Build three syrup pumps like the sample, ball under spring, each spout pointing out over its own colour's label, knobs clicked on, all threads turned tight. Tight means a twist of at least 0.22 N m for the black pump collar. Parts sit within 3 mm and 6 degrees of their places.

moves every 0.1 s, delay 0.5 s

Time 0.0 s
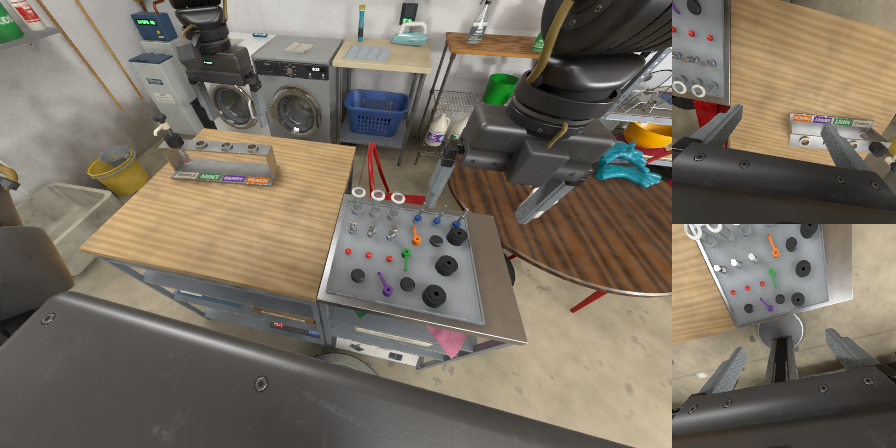C553 R548561300500600500597500476110e591467254 L446565369500600500403500523110e409491318 E513553

hold
R500498500 L500498500
R500493500e500493500 L500493500e500493500
R500486500e500486500 L500486500e500486500
R500480499e500480500 L500480499e500480500
R500475499e500478498 L500475499e501478499
R500473500e500477497 L500473500e502476499
R500476500e500478499 L500476500e501478499
R500479500e500479500 L500479500e500479500
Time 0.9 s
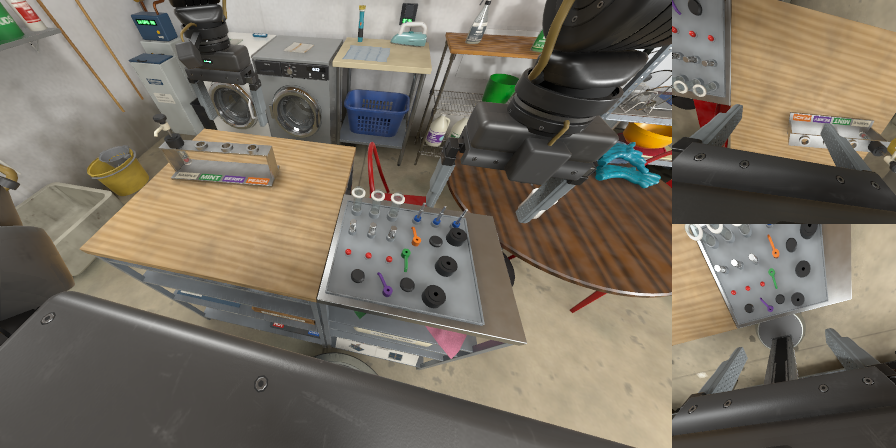C553 R548561300500600500597500476110e591467253 L446565369500600500403500523110e409491318 E513553

R500480500e500479500 L500479500e500479500
R500480500e500479500 L500479500e500479500
R500479500e500479500 L500479500e500479500
R500480499e500479501 L500480499e500480500
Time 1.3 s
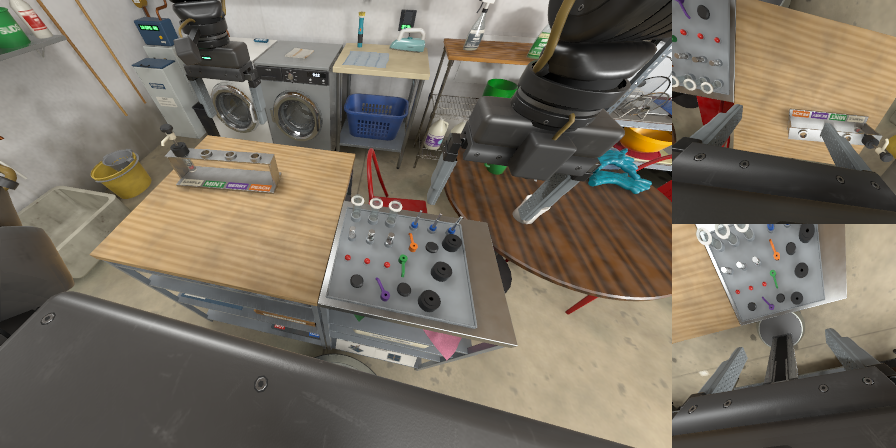C553 R548559301500600500597500476110e591466253 L446564369500600500403500523110e410490318 E513553

R500481499e501480501 L500481499e499480501
R500479500e501479500 L500479500e500479500
R500479500e500479500 L500479500e500479500
R500479500e500479500 L500479500e500479500
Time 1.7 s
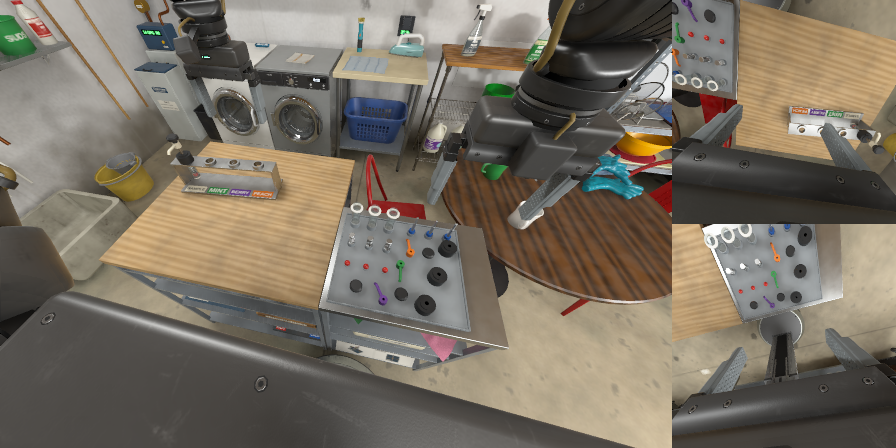C553 R548559300500600500597500476110e591466253 L446564369500600500403500523110e410490318 E513553

R500483500e500480502 L500483500e499481501
R500488500e500483504 L500488500e498485502
hold
hold
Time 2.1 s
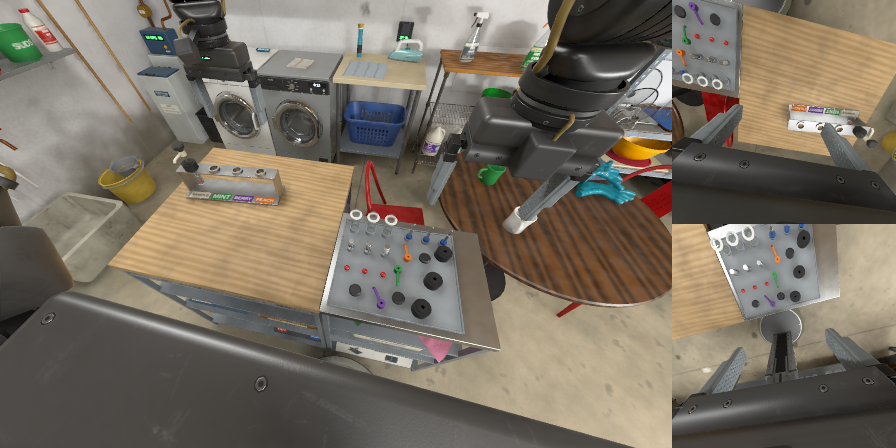C553 R548559300500600500597500476110e591466253 L446564369500600500403500523110e410490318 E513553

hold
hold
hold
B499500500
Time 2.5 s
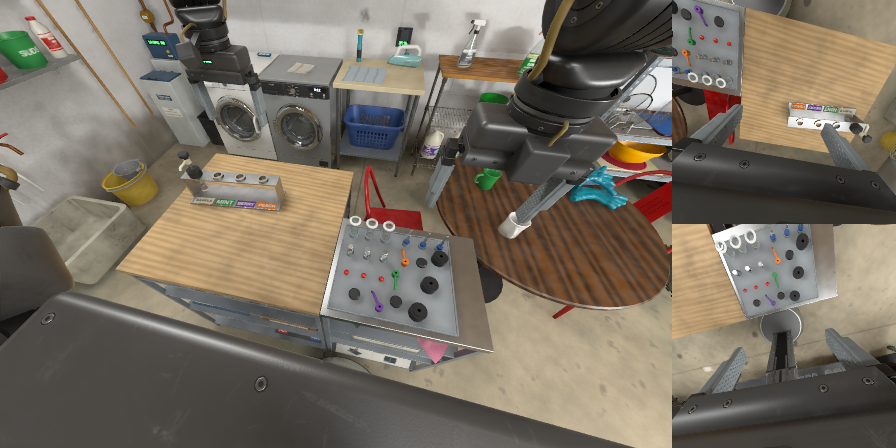C553 R548561300500600500597500476110e591467254 L446566369500600500403500523110e409491319 E513553

B490500500
B476500500
B461500500
B450500500
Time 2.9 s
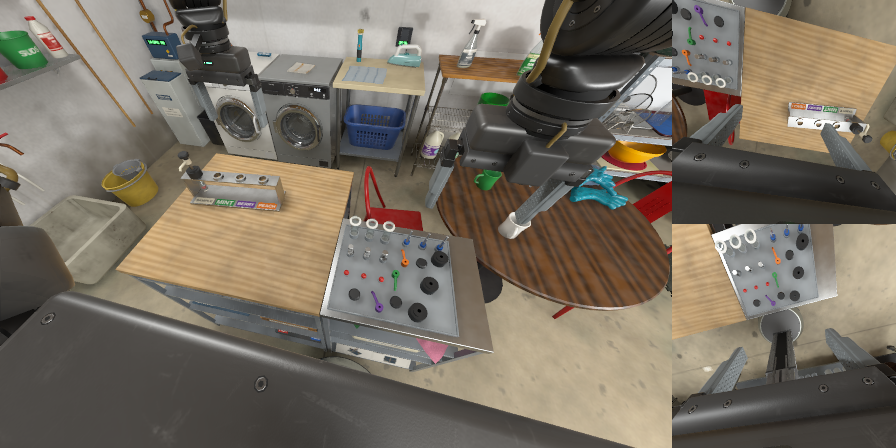C553 R548561300500600500597500476110e591467254 L446566369500600500403500523110e409491318 E513553

B444500500
B443500500
B448500500
B459500500
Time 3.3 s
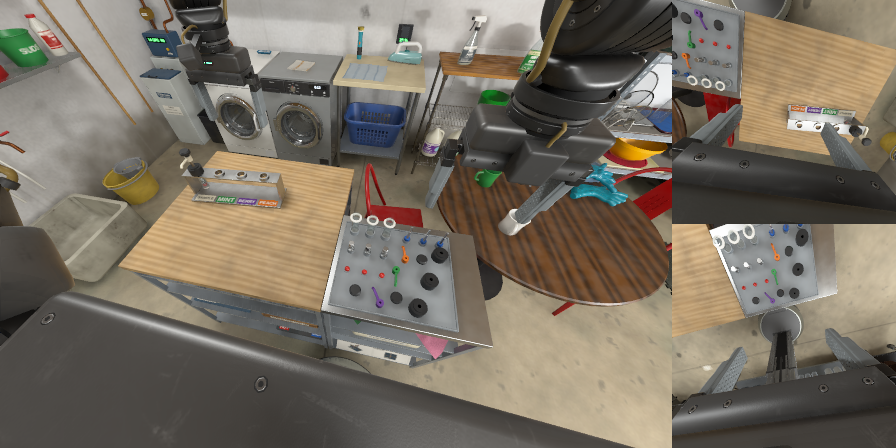C554 R548561300500600499597500476110e590467251 L446566368500600499403500523110e408491315 E513553

B472500500
B487500500
B497500506
B501500518
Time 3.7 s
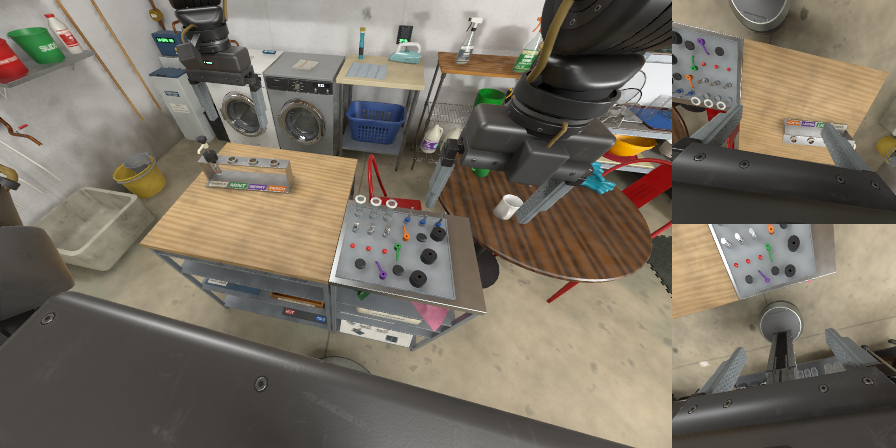C553 R548560301500600501597500476110e591467256 L446565369500600501403500523110e410491321 E513553

B501500533
L497500499 B500500545
L495499497 B500500557
R496499498 B500500565
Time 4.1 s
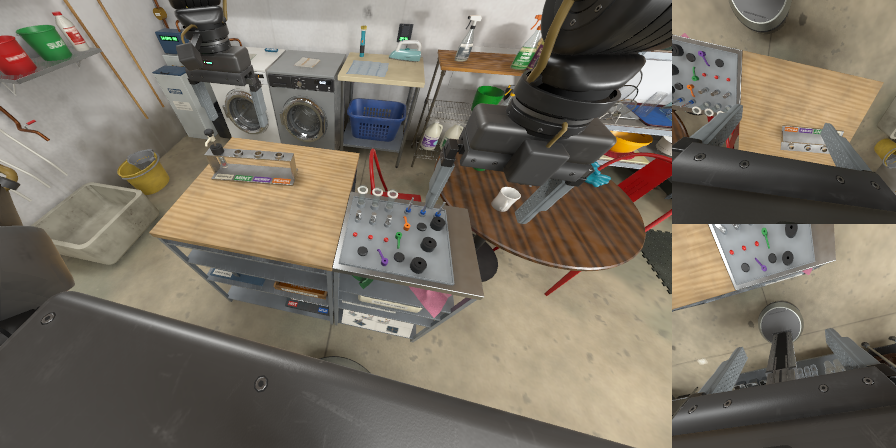C553 R548561301500600500597500476110e591467254 L446565369500600500403500523110e409491319 E513553

B500500571
R500500501 L500500500 B500500574
B500500574
B500500573
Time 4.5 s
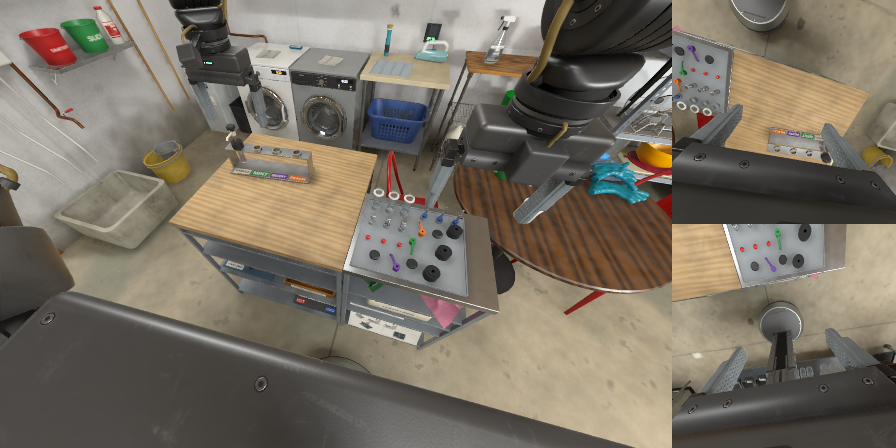C553 R548561300500600500597500476110e591467254 L446566369500600500403500523110e408491318 E513553

B500500568
B500500559
B500500549
L503500500 B500500538
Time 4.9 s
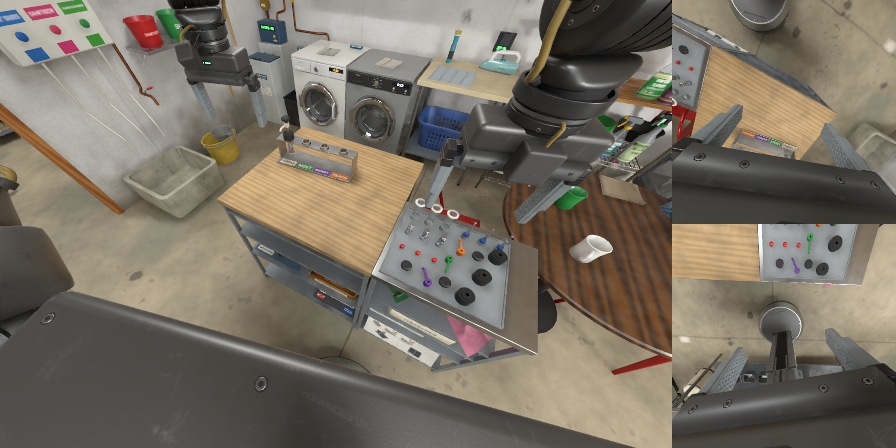C553 R548561301500600500597500476110e591467254 L446566368500600500403500523110e408491318 E513553

B500500525
L504499500 B501500511
R503500499 L503499500 B507500502
B519500499
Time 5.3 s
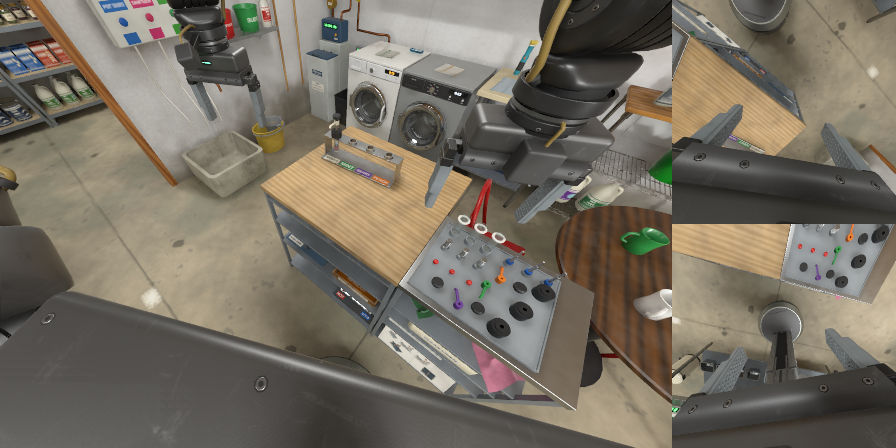C553 R548561301500600500597500476110e591467254 L446566368500600500403500523110e409491318 E513553

B533500499
B545500499
B554500499
B559500500
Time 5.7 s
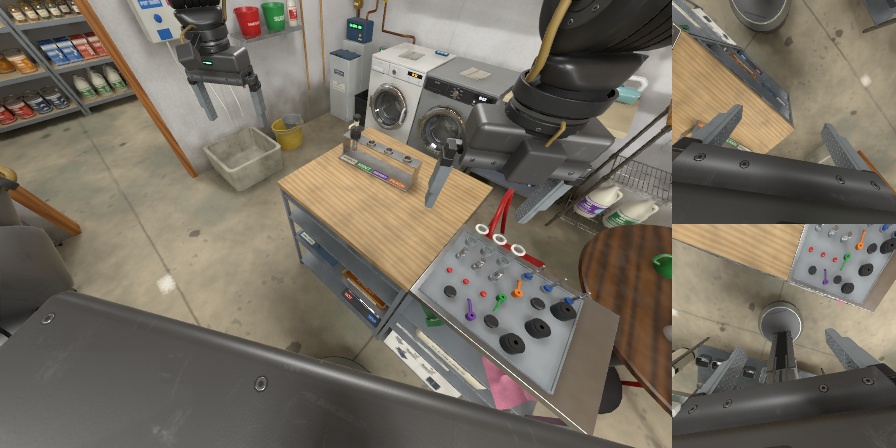C553 R548561301500600500597500476110e591467255 L446565369500600500403500523110e409491319 E513553

B560500500
B556500500
B549500500
B539500500
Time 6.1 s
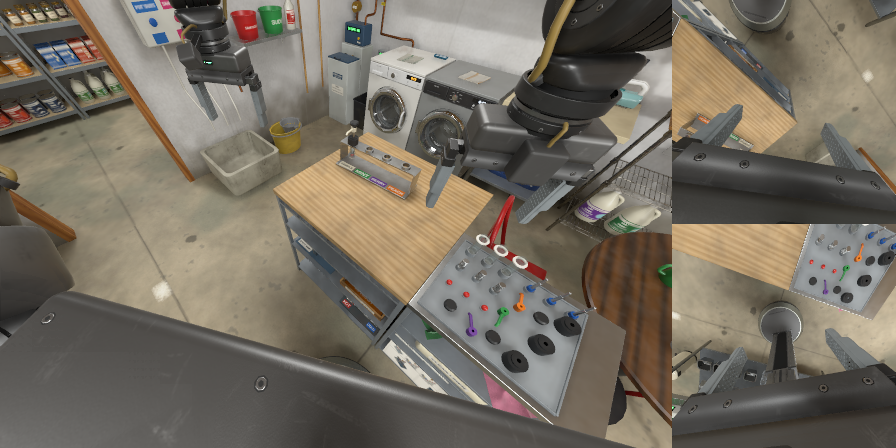C553 R548561301500600500597500476110e591467254 L446565369500600500403500523110e409491319 E513553

B526500500
B511500499
B502500496
B499500488
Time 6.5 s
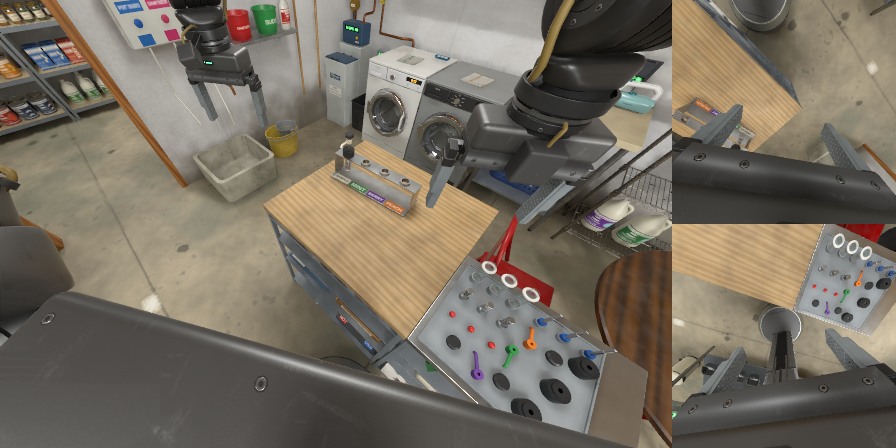C553 R548561300500600500597500476110e591467253 L446566368500600500403500523110e409491317 E513553

B500500478
L502500501 B500500469
L504502505 B500500460
B500500452
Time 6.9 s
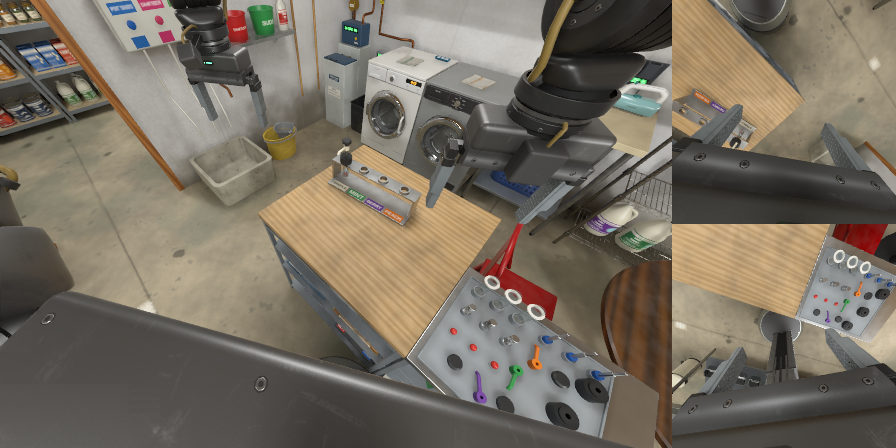C553 R548561300500600499597500476110e591467252 L446566368500600499403500523110e409491317 E513553

L502500500 B500500445
R501499496 L501498497 B500500438
B500500432
B500500428
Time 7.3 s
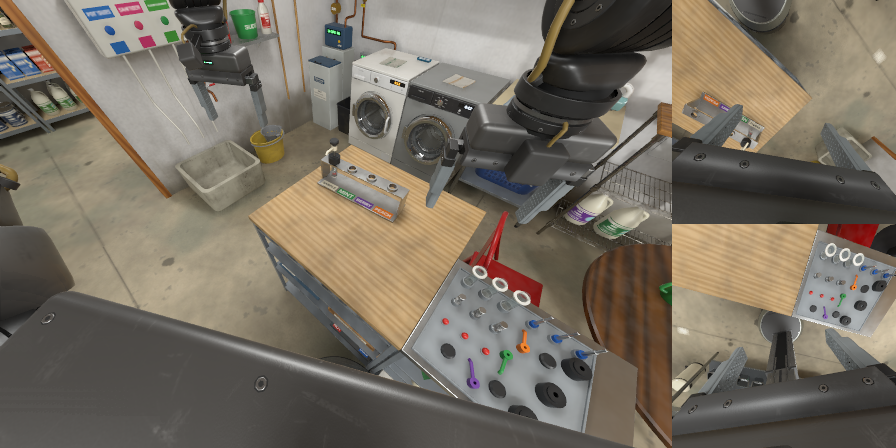C553 R548561300500600500597500476110e591467254 L447566369500600500403500523110e409491319 E513553

L502500501 B500500424
B500500420
B500500418
B500500417
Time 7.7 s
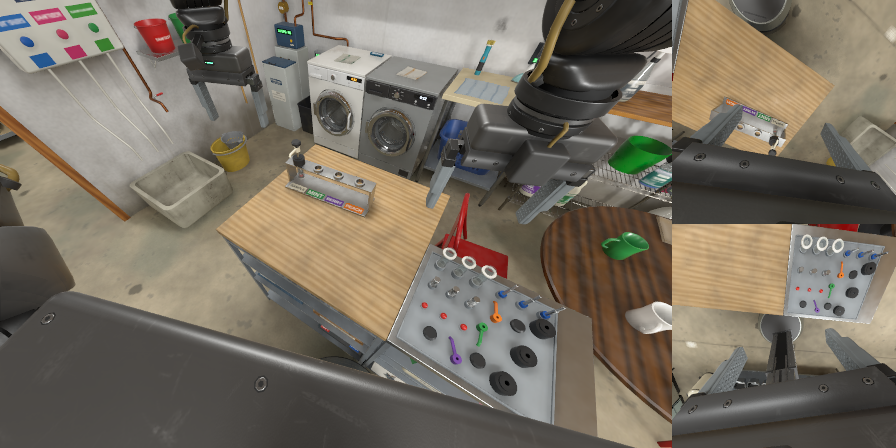C553 R548561300500600500597500476110e591467254 L447565369500600500403500523110e410491319 E513553

B500500419
B500500419
B500500421
B500500425
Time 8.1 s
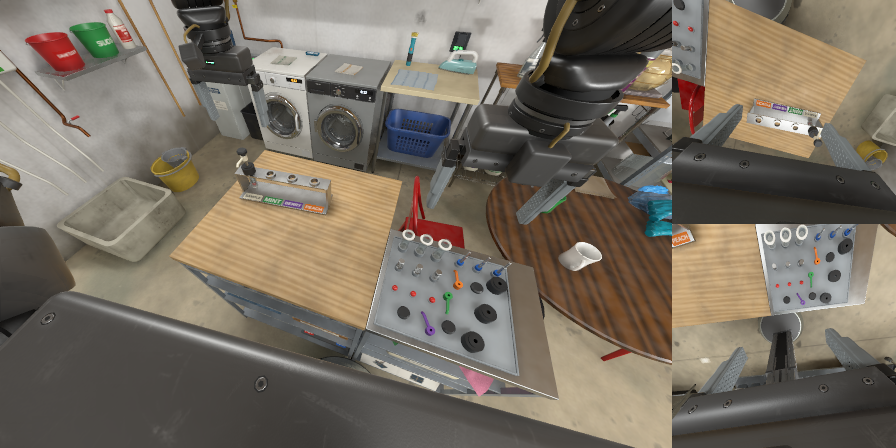C553 R548561300500600500597500476110e591467253 L447566369500600500403500523110e410491318 E513553

L499500500 B500500431
B500500436
B500500442
B500500449
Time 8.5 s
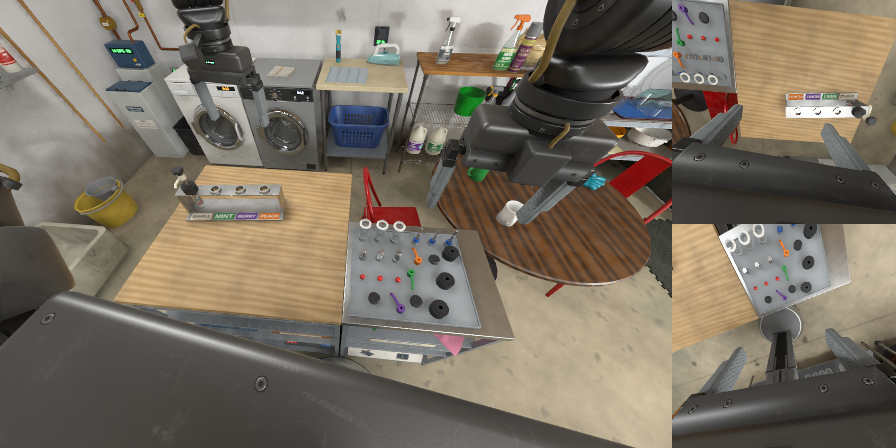C553 R548561300500600500597500476110e591467254 L447565369500600500403500523110e410491319 E513553

L498500499 B500500457
B500500466
B500500475
R498500501 B500500483
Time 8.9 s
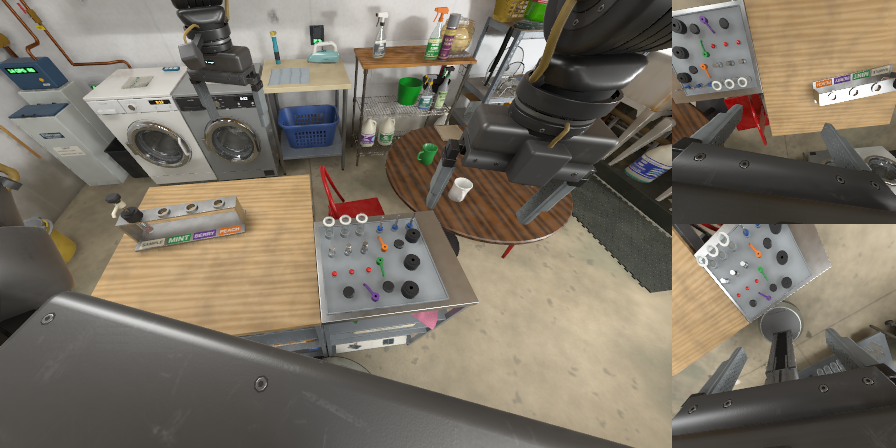C553 R548561300500600500597500476110e591467253 L447565369500600500403500523110e409491319 E513553

R498500501 L498500499
hold
hold
hold
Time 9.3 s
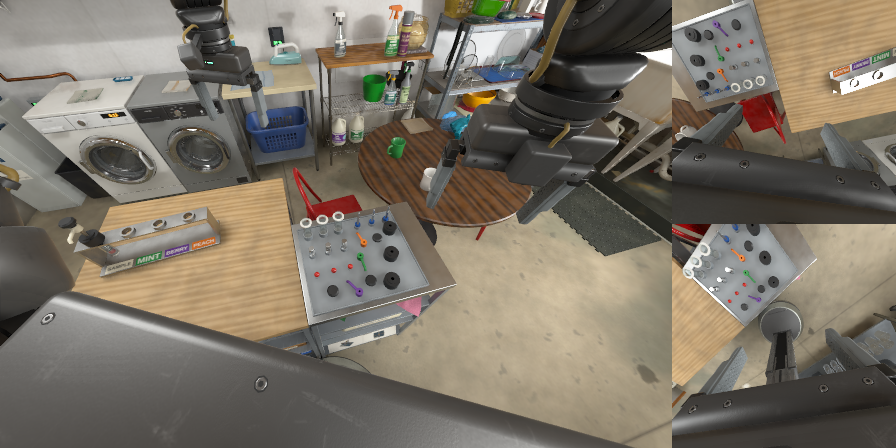C553 R548561300500600500597500476110e591467254 L447565369500600500403500523110e409491319 E513553

hold
hold
E501500
E517500
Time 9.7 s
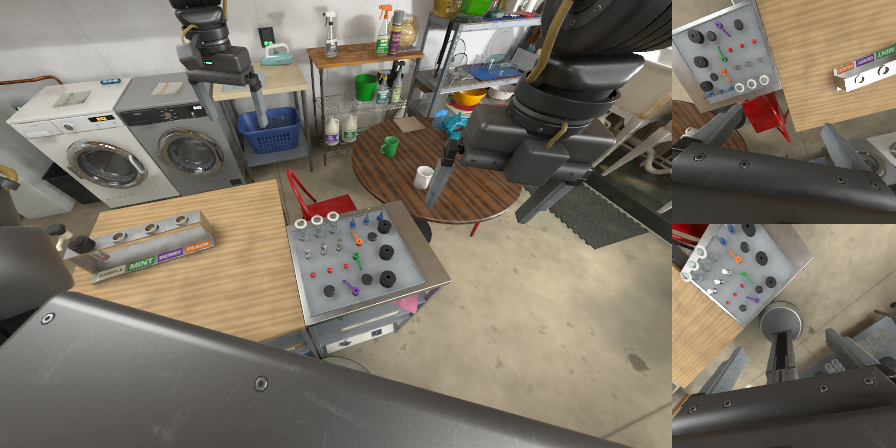C553 R548561301500600500597500476110e591467254 L446565369500600500403500523110e409491318 E513553

E545500
E575500
E594500
E592500
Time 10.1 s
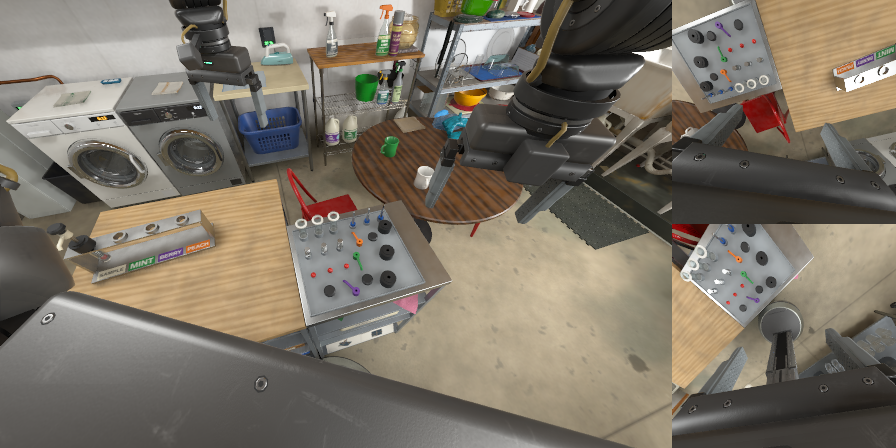C553 R548561301500600500597500476110e591467254 L447565369500600500403500523110e409491318 E513553

E569500
hold
hold
hold
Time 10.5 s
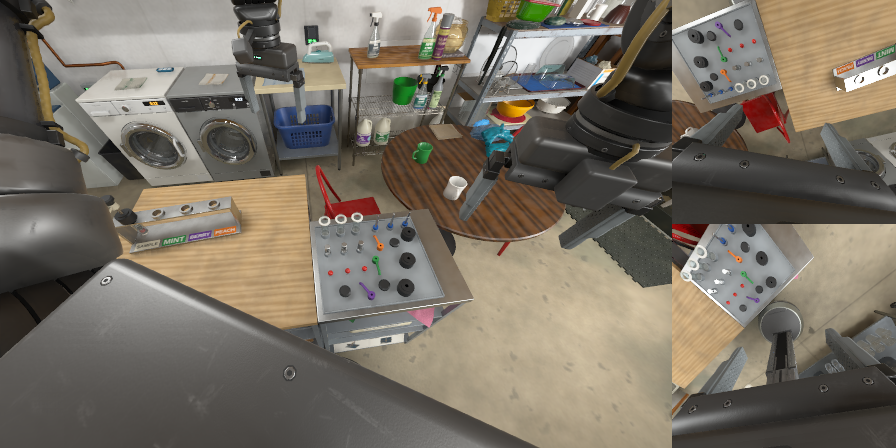C553 R564561286500600500588500453110e594467230 L483566377500600500412500547110e434491338 E528553

hold
hold
hold
L500499500500500500460
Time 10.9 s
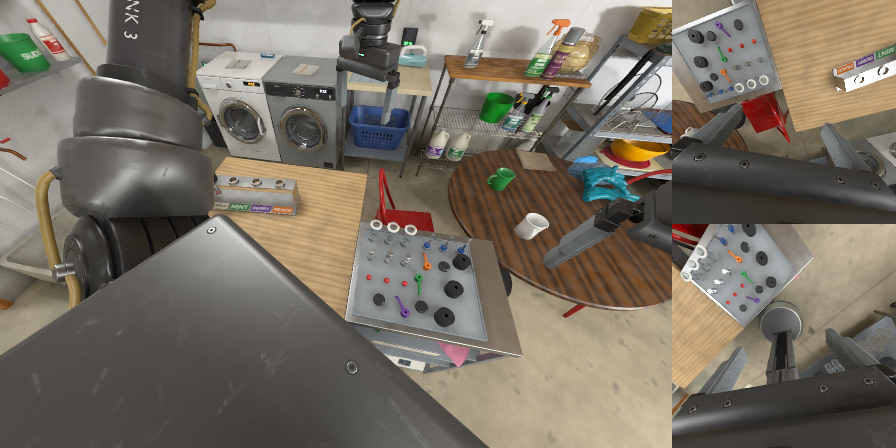C553 R575561270500600500575500434110e591467208 L517565377500600500425500566110e461491351 E541553

L501498499500500500460
L504499498500501500460e503496496
L508513496500507500460e506501501
L512531494500515500461e507511508
L515548493500522500500e510521515
L517558493500526500500e514529519
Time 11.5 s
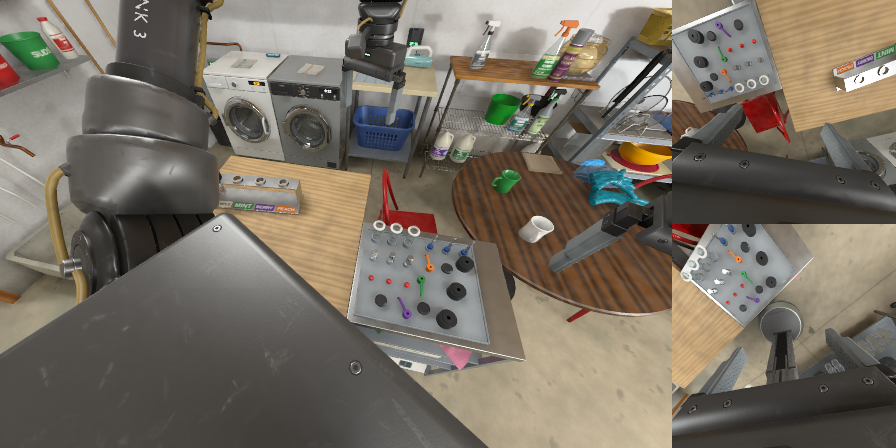C553 R575561269500600500574500433110e591467208 L518565377500600500425500567097e461491351 E542553

L517562493500527500500e515538523
L517562492500528499500e517541521
L516562492500528499500e518544519
L515562492500528500500e521543515
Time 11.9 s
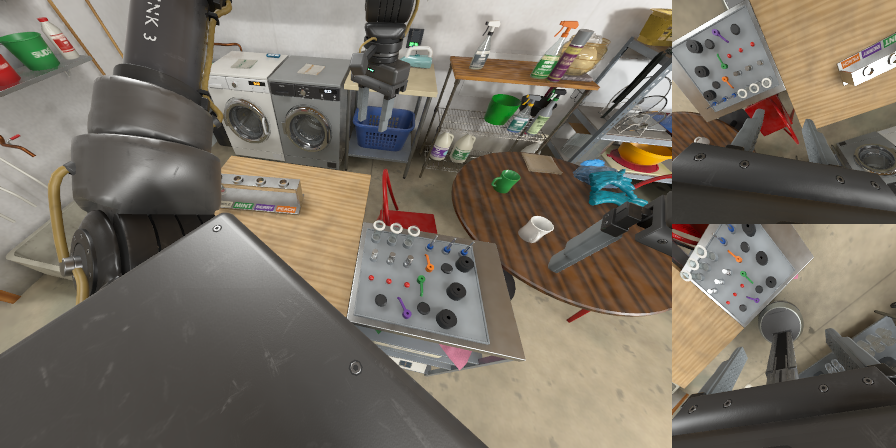C553 R575561269500600500574500433110e591467208 L523577375500600500440500580044e465495354 E542553

L515562492500528500500e520547514
L515562493500528499500
L513562494500527499500
L510559495500526500500
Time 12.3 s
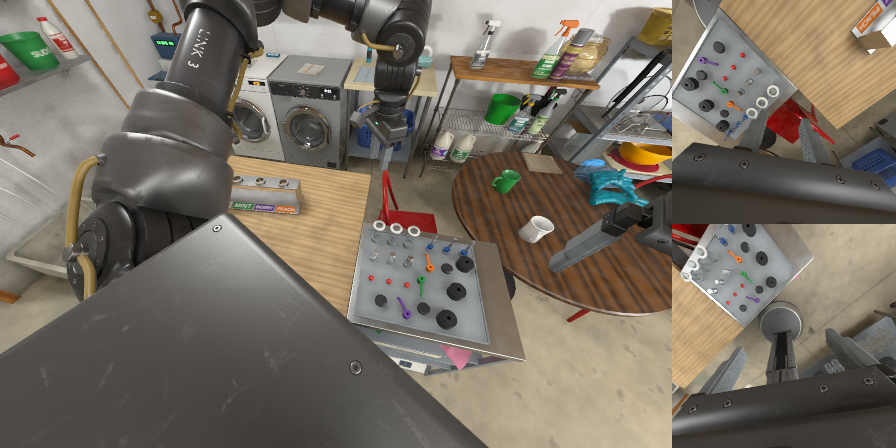C553 R575561269500600500574500433110e591467208 L530603372500600500476500597044e473511362 E542553

L507552496501522500500e515537502
L505544497501518499500e511534501
L503532498500510499500e505525501
L501522500500504500500
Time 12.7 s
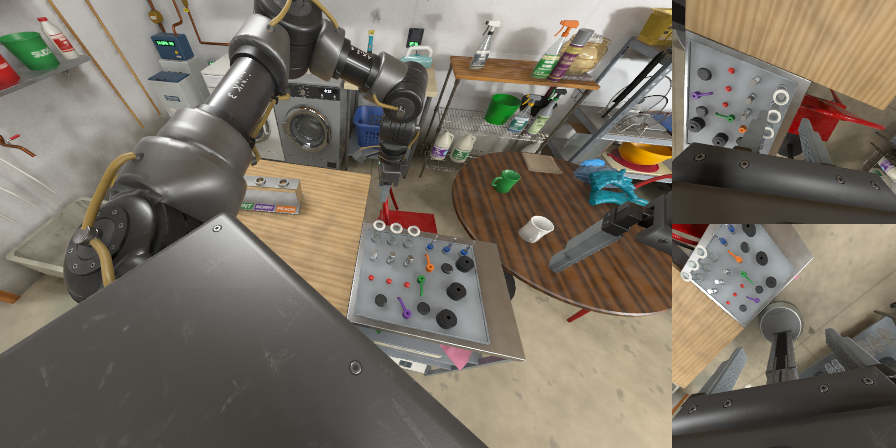C553 R575561269500600500574500433110e591467208 L536630369500600500517501599044e482530366 E542553

L500512500
L499506500
hold
L500500500
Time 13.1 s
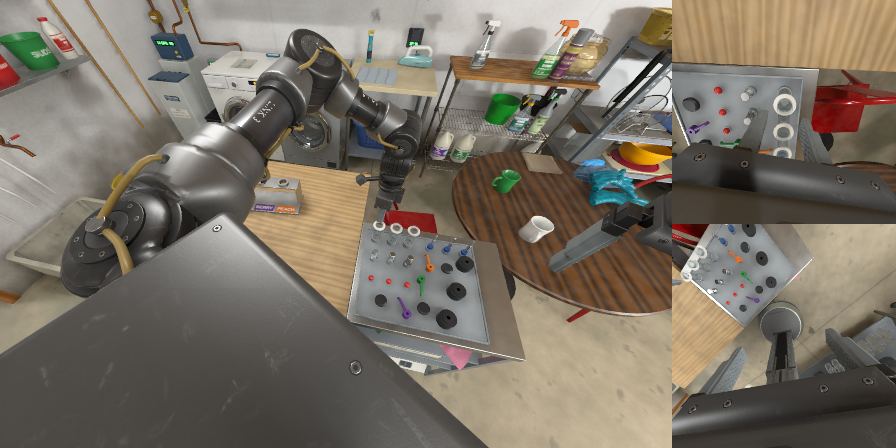C553 R575561269500600500574500433110e591467208 L538648367500600500541500591044e487544366 E542553

hold
hold
L500508501
L499516501
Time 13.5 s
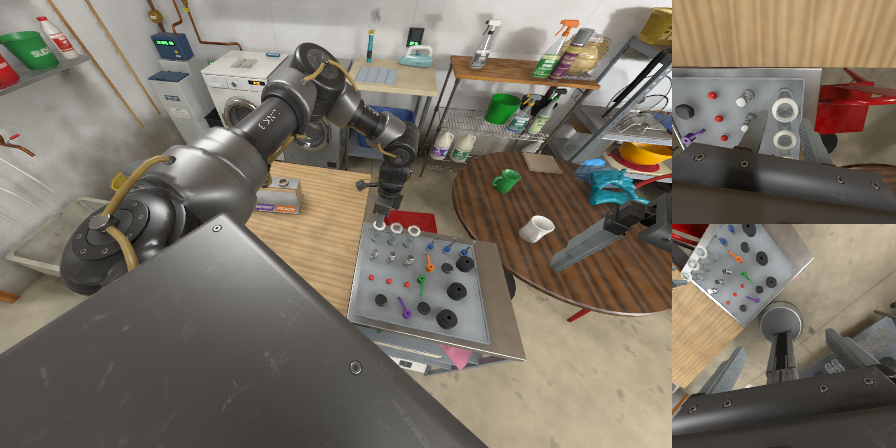C553 R575560269500600500574500433110e591467208 L538652367500600500542500591044e488546366 E542553

L499518500
L500514501
L500508500
L500503500
hold
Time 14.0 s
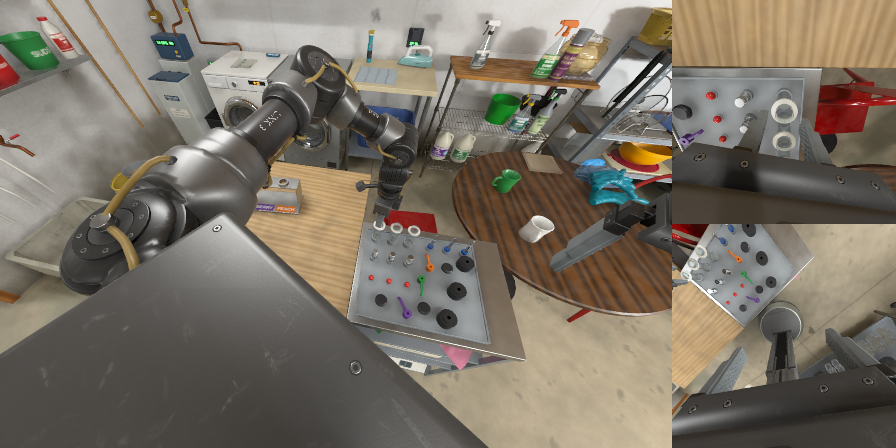C553 R575560269500600500574500433110e591467208 L538655368500600500542500591044e489549366 E542553

L500500500500500500478
hold
hold
hold
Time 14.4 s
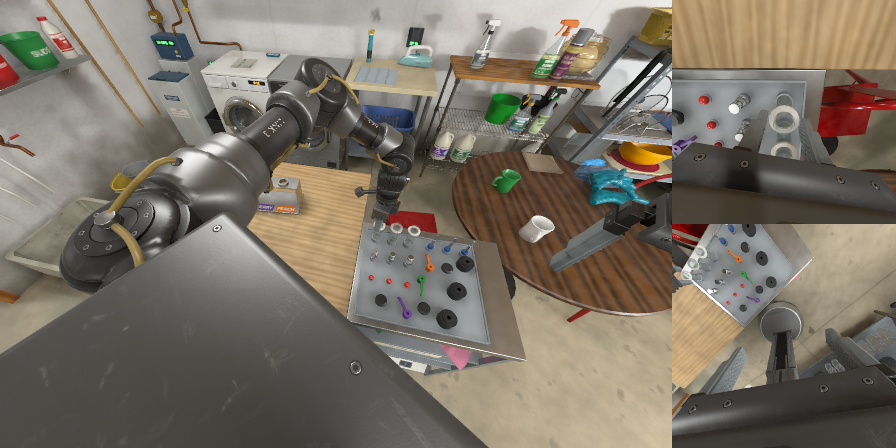C553 R575560269500600500574500433110e591467207 L538659368500600500542500591044e489552366 E542553

hold
hold
L500490500500500500494
L500479500
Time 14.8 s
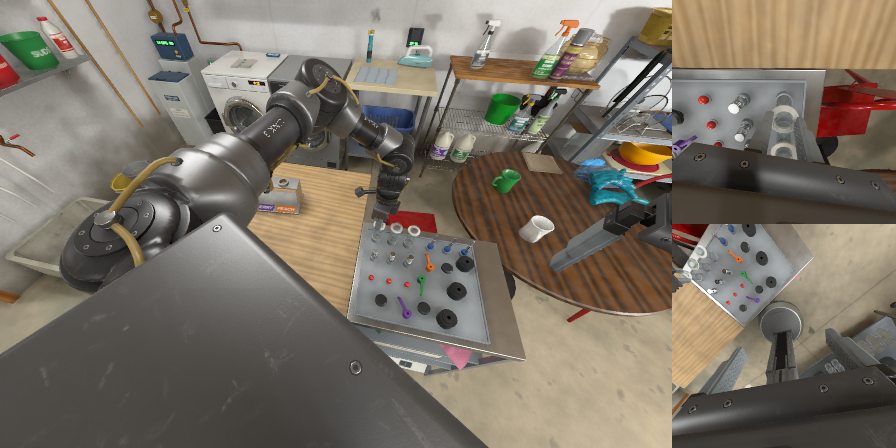C553 R575560269500600500574500433110e591467208 L538659368500600500542500591027e490552366 E542553

L499471501500501500500
L496469503500502500500
L491469509500505500500e489475502
L487472514500507500500e484476503
L482475520500508500500e478485505
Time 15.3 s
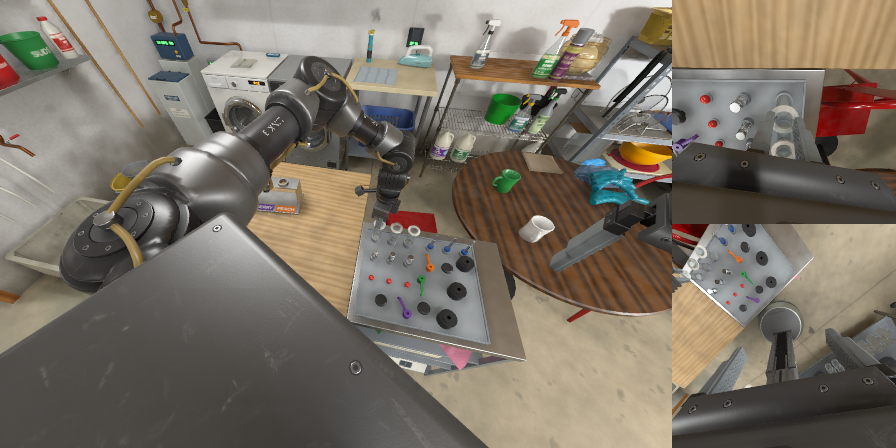C553 R575561269500600500574500433110e591467207 L538655368500600500542500591026e488549366 E542553

L478477525500509500500e474491506
L471478533500511500500e468493507
L465479538500512500500e466494506
L460481541500513500500
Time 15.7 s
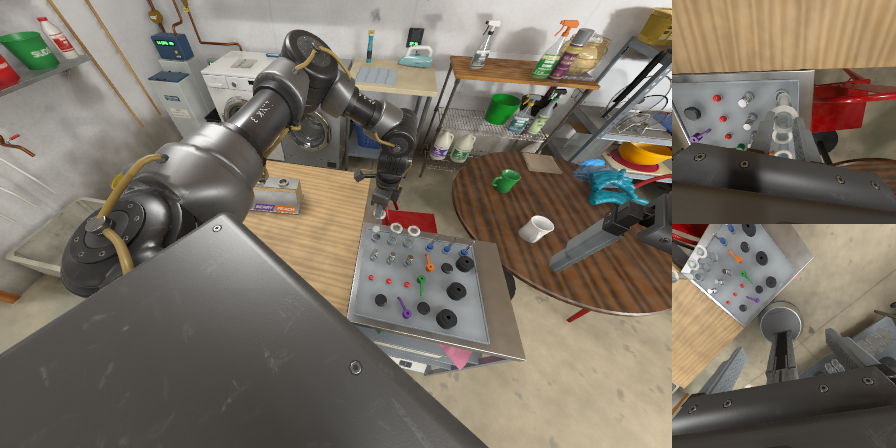C553 R575561269500600500574500433110e591467208 L535643372500600500548500588026e483540368 E542553

L457483542500513500500
L456485541500514500500e467497502
L454487540501514501500e470498501
L453489536501513501500
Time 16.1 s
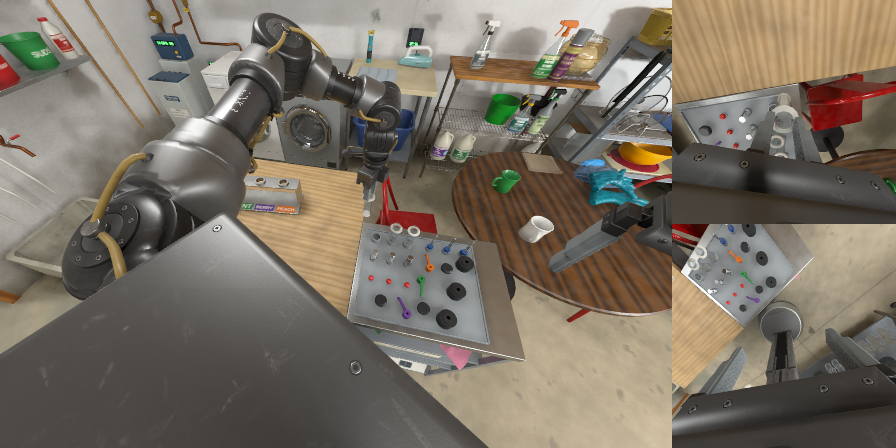C553 R575561269500600500574500433110e591467208 L523634384500600500561500579026e470537370 E542553

L453490533500513500500
L454492529500512500500
L454493525501512500500e476502499
L456494521501511500500e478503499
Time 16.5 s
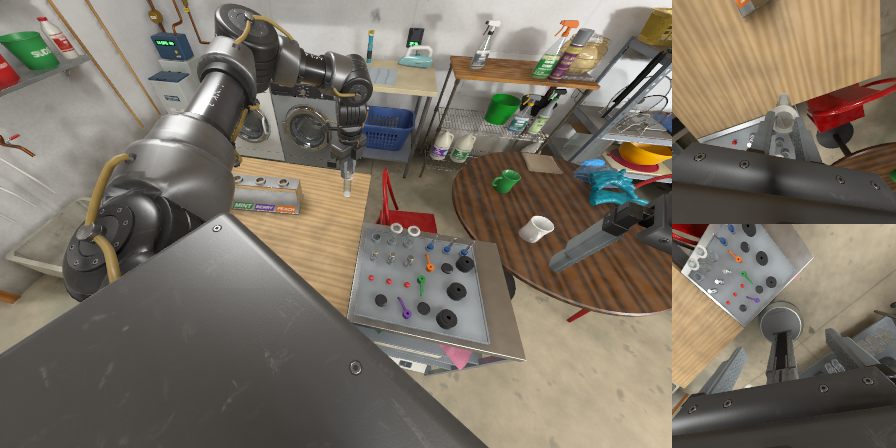C553 R575561269500600500574500433110e591467208 L505627402500600500575500566026e457534371 E542553

L456495517500510501500
L454495515500511501500
L449495513500512500500
L445495511500512500500e472504495
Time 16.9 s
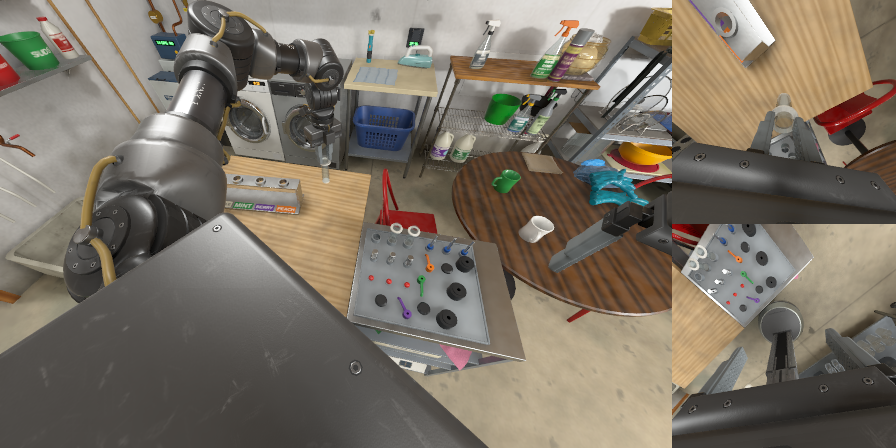C553 R575561269500600500574500433110e591467208 L485623415501600500586500551026e446534371 E542553

L440496508500513500500
L437496505501514500500
L436495503501514501500
L434495499500515501500
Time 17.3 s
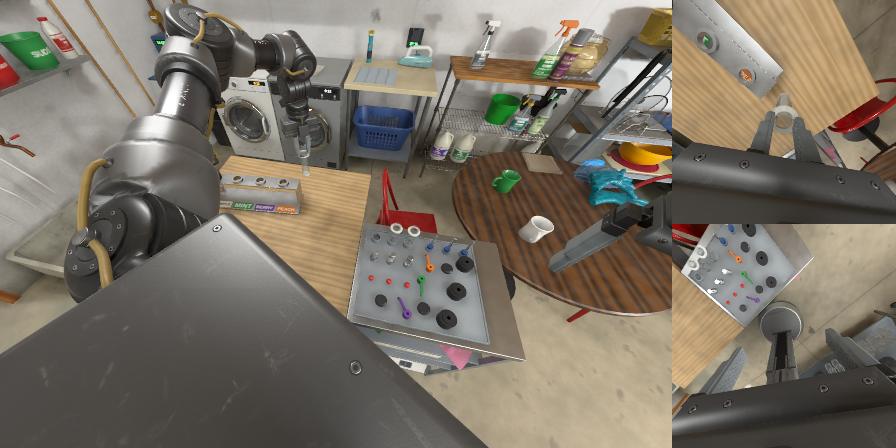C553 R575561269500600500574500433110e591467208 L465622421500600500593500537026e437534369 E542553

L436496497500515500500e473508491
L437497495500514500500e473511490
L440498494500513501500
L449500494500511501500
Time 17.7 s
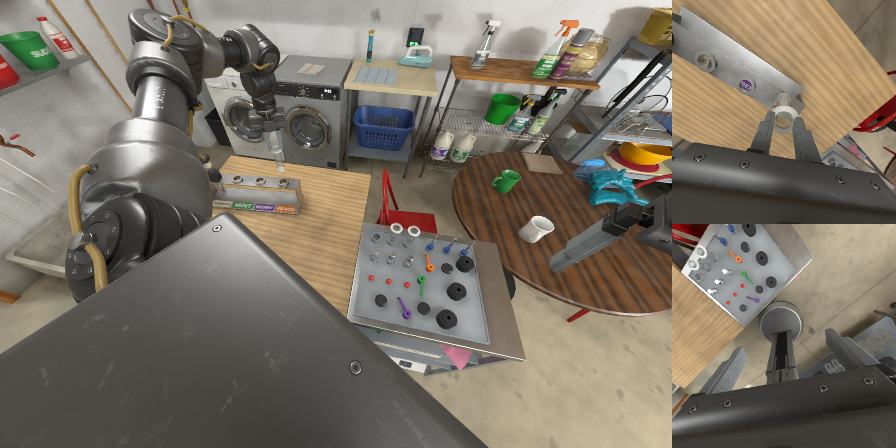C553 R575561269500600500574500433110e591467208 L439620424500600500598500518026e424535366 E542553

L461503495500509501500
L477507497
L488510498
L496509499
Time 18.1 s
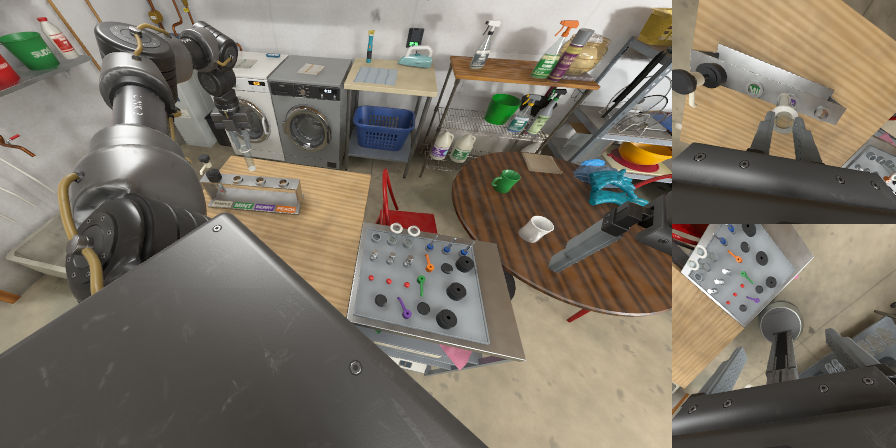C553 R575561269500600500574500433110e591467208 L413618422501600500600499498026e413538362 E542553

L499506500
hold
hold
hold
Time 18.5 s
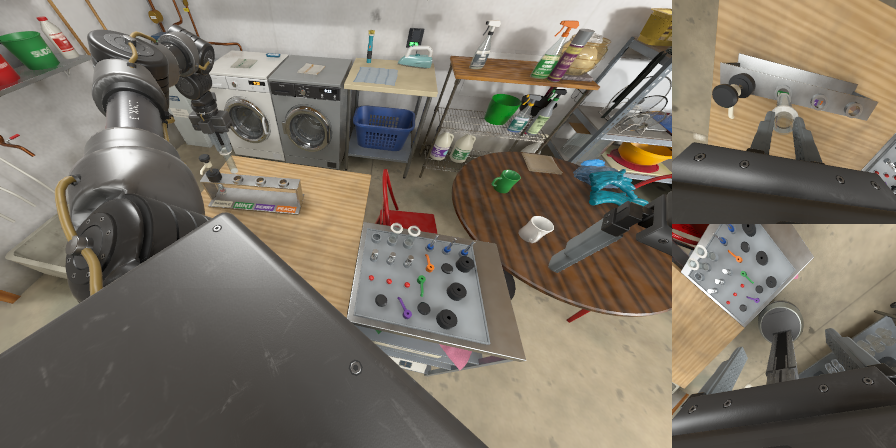C553 R575561269500600500574500433110e591467208 L401621421500600500599500490026e411541361 E542553

hold
hold
hold
L502507500e501507501
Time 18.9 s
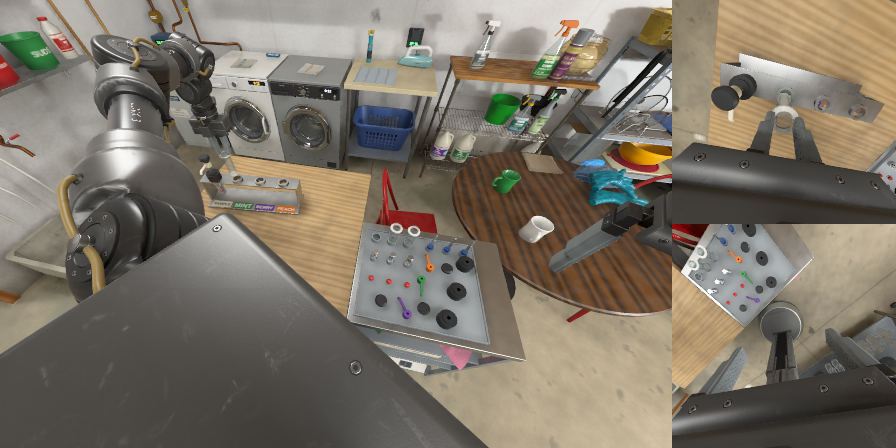C553 R575561269500600500574500433110e591467208 L400623421500600500599500490026e410542361 E542553

L502513501e502513503
L502513500
L501510501
L501508500
L501506500
hold
